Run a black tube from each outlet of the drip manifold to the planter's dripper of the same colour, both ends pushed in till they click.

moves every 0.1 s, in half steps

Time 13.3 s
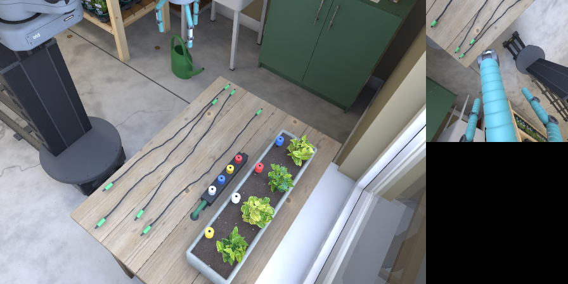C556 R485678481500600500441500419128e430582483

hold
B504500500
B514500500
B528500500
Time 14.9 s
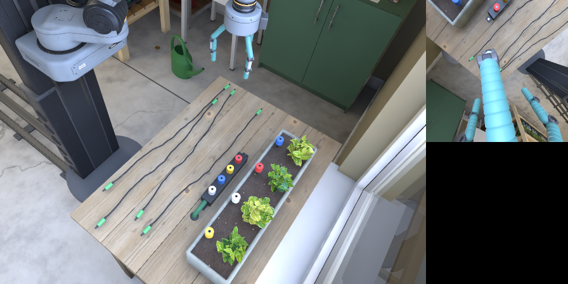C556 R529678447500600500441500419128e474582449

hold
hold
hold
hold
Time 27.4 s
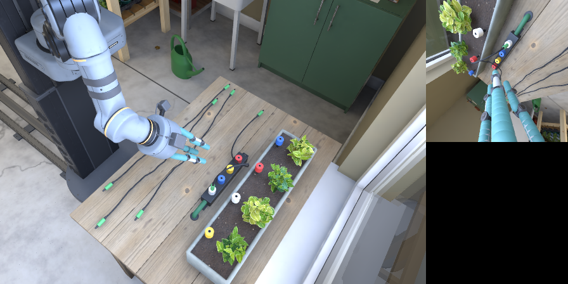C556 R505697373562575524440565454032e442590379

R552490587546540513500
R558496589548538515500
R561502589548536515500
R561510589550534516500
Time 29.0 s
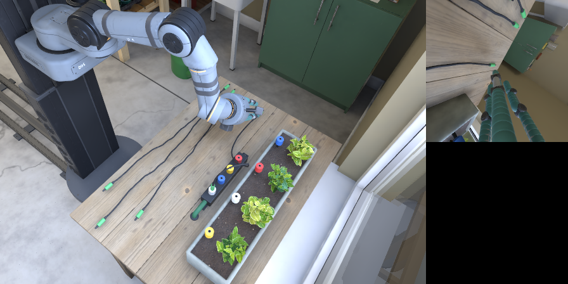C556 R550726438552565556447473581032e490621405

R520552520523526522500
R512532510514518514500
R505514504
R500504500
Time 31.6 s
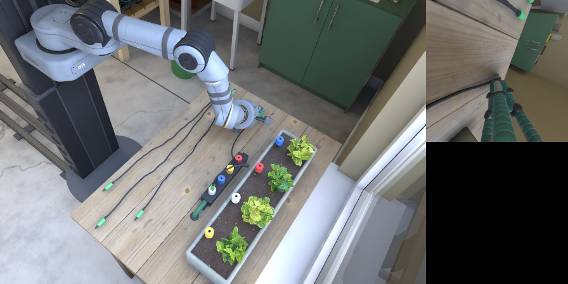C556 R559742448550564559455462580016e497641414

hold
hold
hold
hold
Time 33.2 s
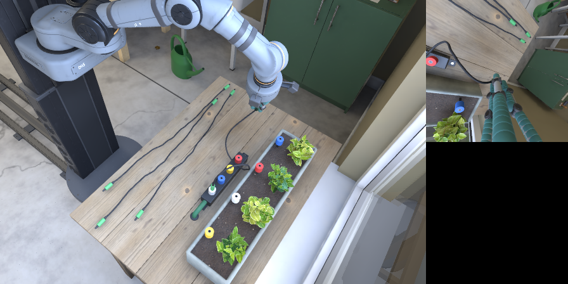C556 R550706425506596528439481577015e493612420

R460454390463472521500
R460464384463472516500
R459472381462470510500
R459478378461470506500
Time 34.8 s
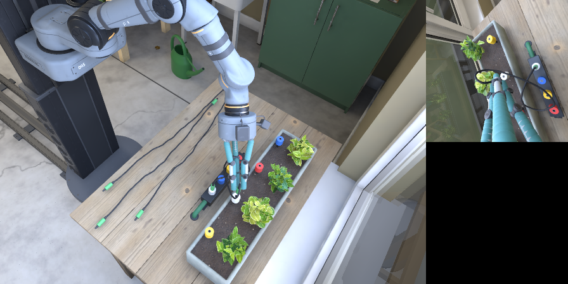C556 R530703350508578438408530526015e485603412

hold
hold
hold
hold
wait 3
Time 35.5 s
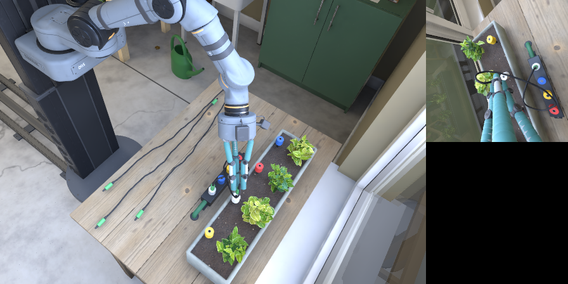C556 R530703350508578438408530526015e485603412

R499508502498500499500
R500516503497500497500
R500518503
R499516502
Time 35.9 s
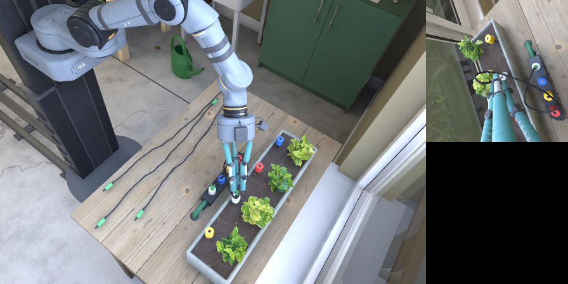C556 R530705351509577437409532525015e486605412

R500516500
R500518500
R498522499503500500500
R496530499506500502500
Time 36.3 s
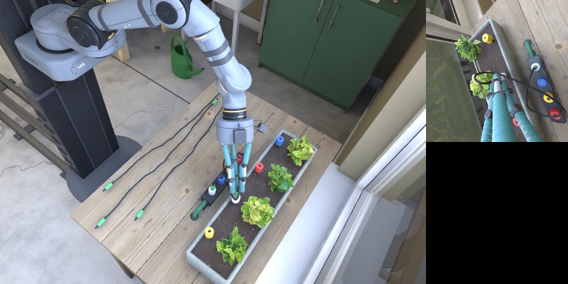C556 R530708351509576436409532525015e487607412

R494540498507500504500
R493546499509500505500
R491548498
R491550498510500506500
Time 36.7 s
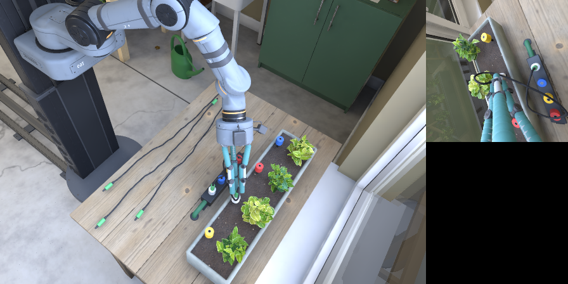C556 R530709351509577436409532525015e487608411

R491540498
R493530499507500504500
R496514499503500503500
R500498500500500500500
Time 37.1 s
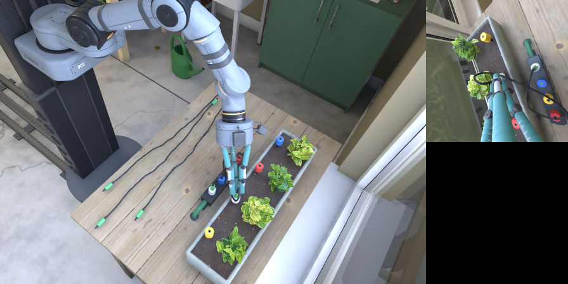C556 R530710351510577437409532525015e487608411

R500494500
hold
hold
R499498502
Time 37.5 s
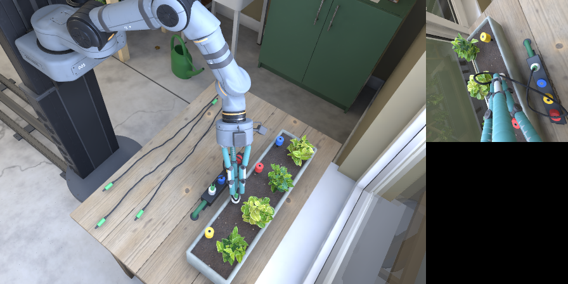C556 R530710351509577437409532525015e487607411

hold
hold
hold
R500500500
hold
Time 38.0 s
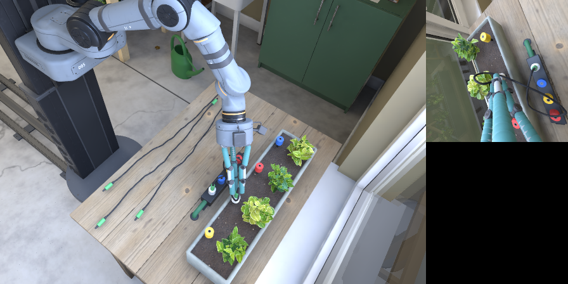C556 R530710351510577437409532525015e487607411

hold
hold
R500500500500500500510
R500500500500500500508
hold
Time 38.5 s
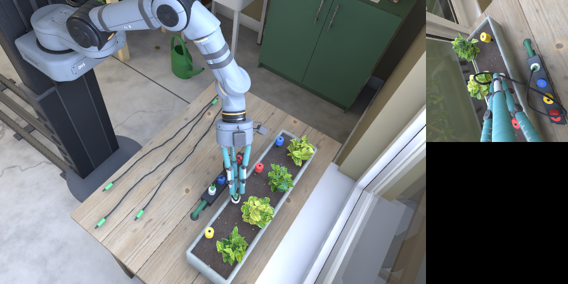C556 R530710351510577437409532525020e487607411

hold
R500496503500500500509
R498484512
R498470524
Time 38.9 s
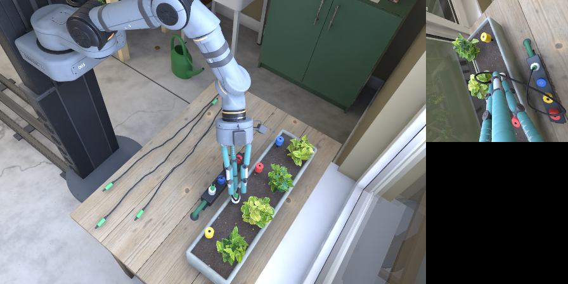C556 R530709351510577437409532525028e486606412

R495456540502502501500
R493452552507504501500
R489468562521508497500
R488488569535512493500
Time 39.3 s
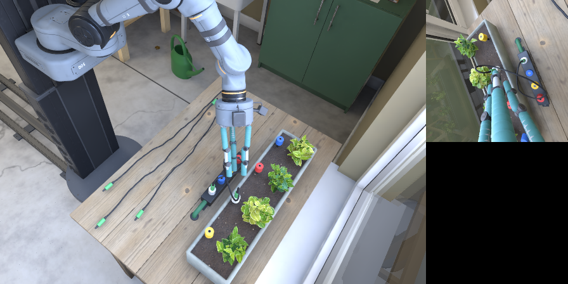C556 R529700362509581442410531530032e482597418

R489508580545516491500
R492520596550518490500
R493528610552518489500
R493530620550516487500
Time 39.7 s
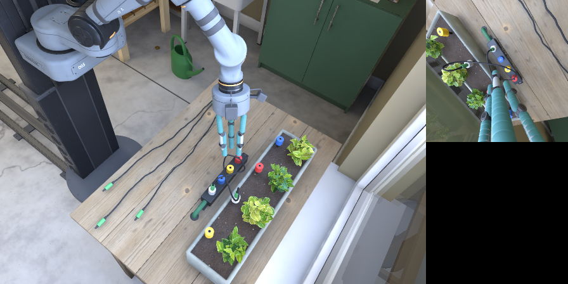C556 R527703382510595471417524550032e478592418

R490532620547516491500
R492532620545514491500
R493536620543512492500
R494536615541514493500
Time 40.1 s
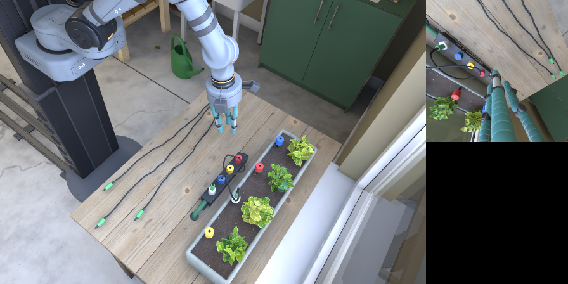C556 R525709405514599497423513563032e476591418

R496534612539514491500
R496534612540512490500
R496536610542512491500
R500538608542514491500
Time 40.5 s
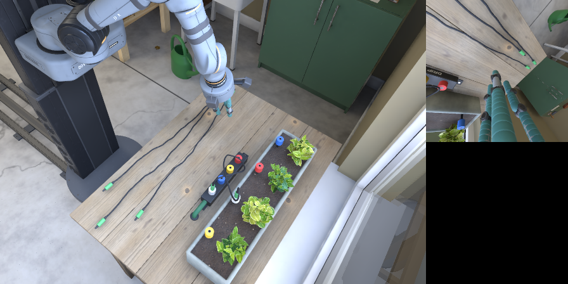C556 R523717432522594526431496572032e477596418

R506542610546516489500e496572489
R507546609549516489500e495588490
R509546600550516487500
R515544584550516488500
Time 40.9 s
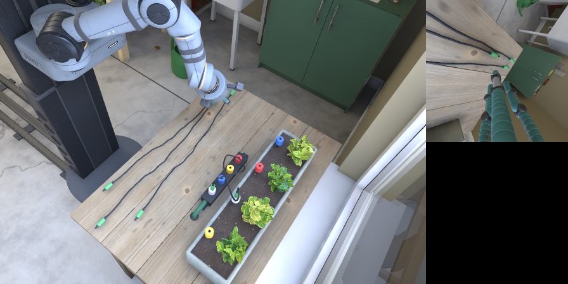C556 R524727455532579552439475575032e478613417

R516538558540514490500
R513528534528510492500
R507514516515506495500
hold
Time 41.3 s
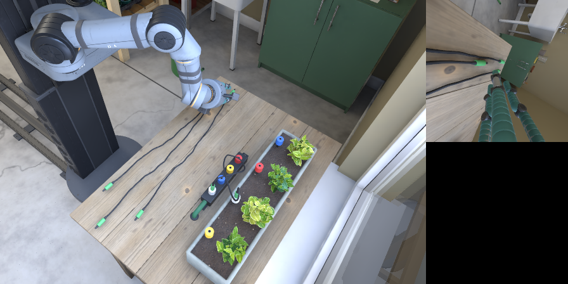C556 R527733464540565565442463573032e480628417

hold
hold
hold
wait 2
R505506512500500503497
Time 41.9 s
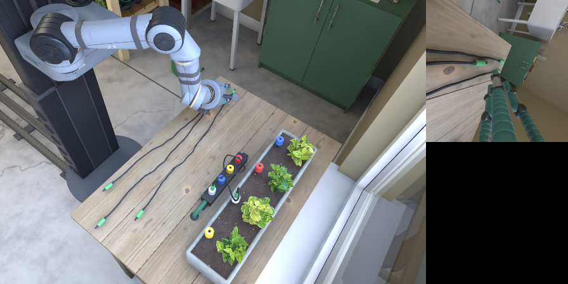C556 R527733464541564565443462573032e480628416

R512514523500498503494
R521522534500496500500
R524526536500496500497
R520526532
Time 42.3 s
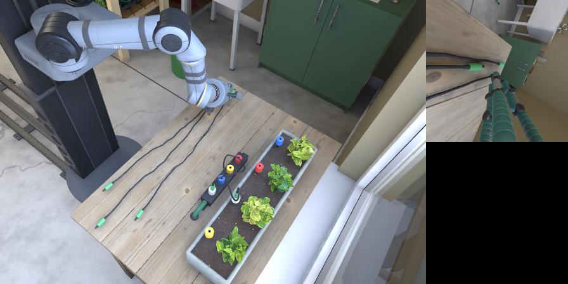C556 R530737470538564566441462571025e484633421

R516522521
R508516512500500500500
R503512505500500500497
R503506503
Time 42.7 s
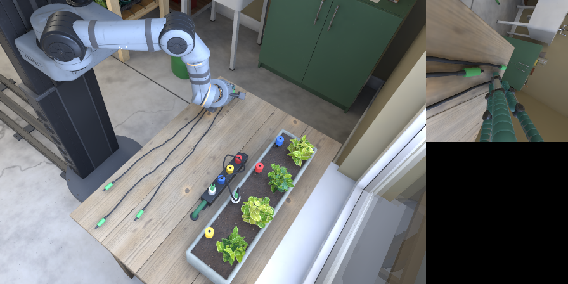C556 R532741474538564567441461571022e486637424

R502504501
R500504503
hold
R500504503500500500490
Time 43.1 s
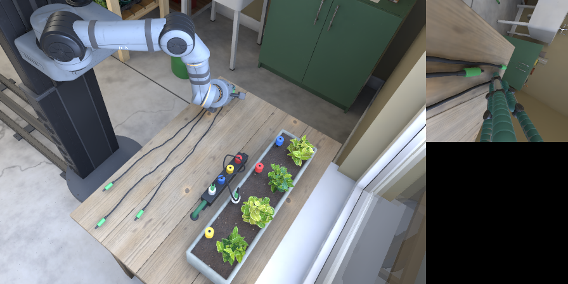C556 R532741474538564567441461571022e486637424

R500504503500500500490
R500504503500500500482
hold
hold
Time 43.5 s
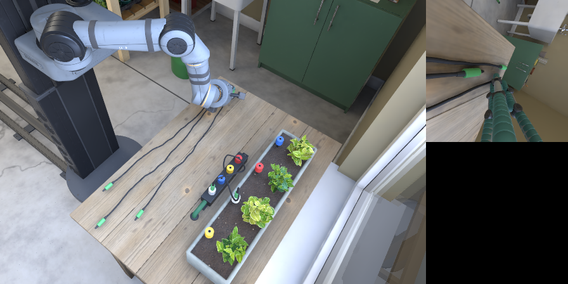C556 R532742475538564566441461571016e486637424

hold
hold
hold
hold
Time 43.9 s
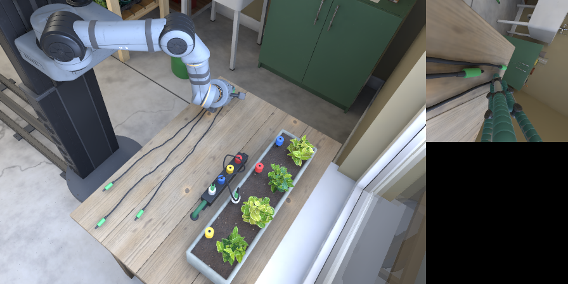C556 R532742475538564567441461571016e486637424

hold
R500490500
R500474500497498500500
R498452493491490495500
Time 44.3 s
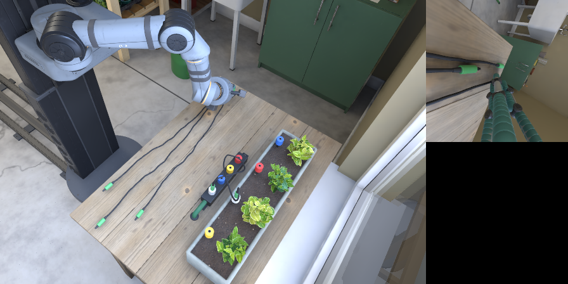C556 R533739475538565566441462571015e485634424

R496434486482480487500
R495428478473468482500
R495430469468462478500
R495436456465460476500
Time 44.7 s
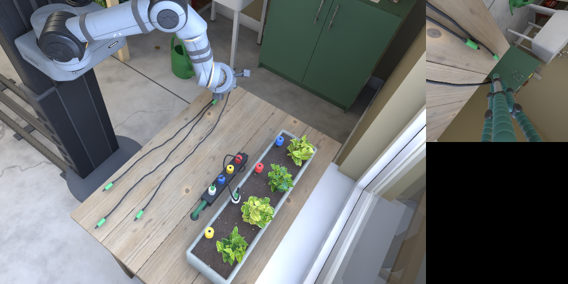C556 R532723469533573560421487560015e481617423

R493442449465462476500
R491448440464462477500
R490454434464460477500
R491460427463458476500
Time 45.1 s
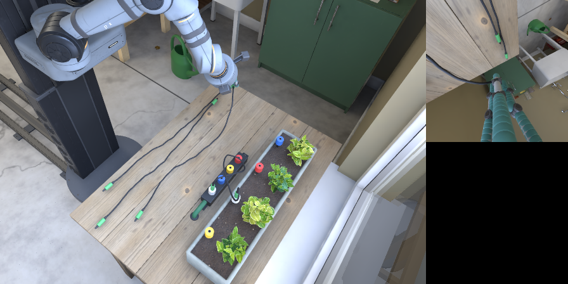C556 R530712456531581549407515534015e474603420

R491466421463460476500
R491470418463460476500
R490476416464460477500
R493482413464460477500
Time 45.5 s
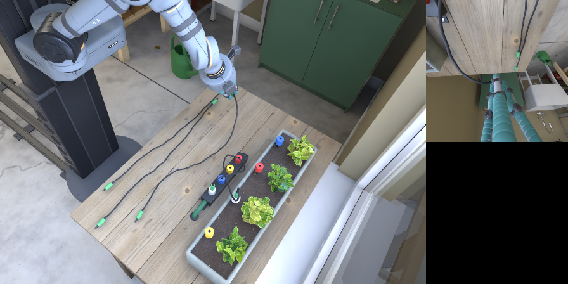C556 R528705438534587536407537498015e466595415

R493488413464460475500
R493494413464460475500
R495498414464462474500
R498502416463462476500
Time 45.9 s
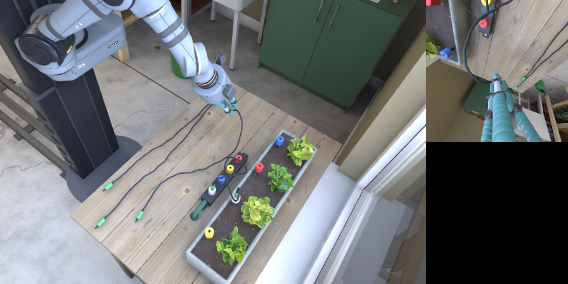C556 R527704421541588525420548465015e458594408

R499506421464462477500
R501512428465462476500
R503516432465462476500
R505520439465462476500
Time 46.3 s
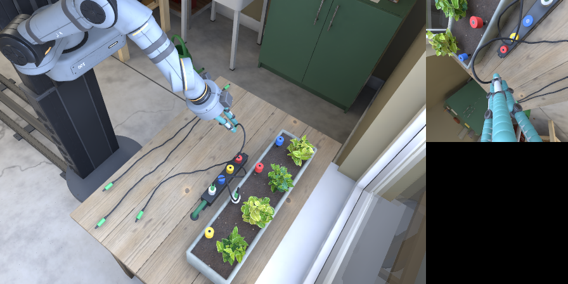C556 R528707403552584514447545428015e449601403

R510526442465462476500
R514538449470466477500
R519546456474472481500
R522548468485482487500
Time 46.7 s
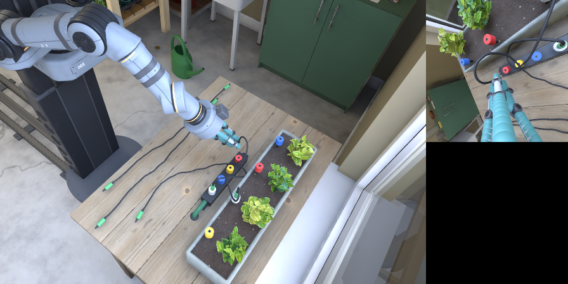C556 R531716393561578510472534410015e442617399

R520542480494492495500
R512526489
hold
hold
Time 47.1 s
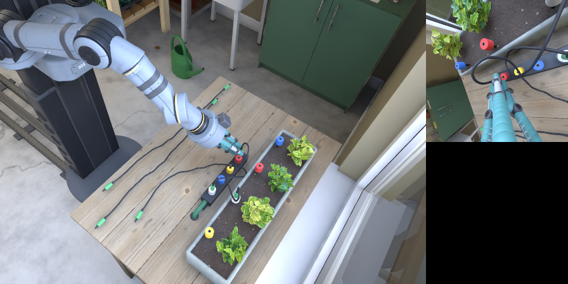C556 R533721391562578510474533409015e443625397

hold
hold
hold
hold
